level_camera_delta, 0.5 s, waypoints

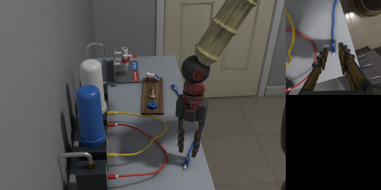R 140 806 884, -2 100 -9, 96 0 -27, 30. Camera 1717, 0 56 83, 100 1 0

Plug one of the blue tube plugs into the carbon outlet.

R500541501500502501500
